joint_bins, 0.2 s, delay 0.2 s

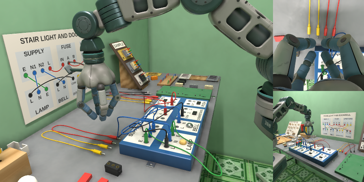R joints -18 40 44 65 1 72 145, 667 -136 128, -1 0 -100, -98 -21 1, 23, tips 0 -21 157, 21 0 158, 0 21 157, -21 0 157. Torso joints 572. Base. Camera 651 449 396, -16 -93 -33, -98 18 -5

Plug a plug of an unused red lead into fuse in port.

122 138 130 140 129 114 124 29 128 129 128 127 128 128 128 127 128 130 128 128 128 128 128 128
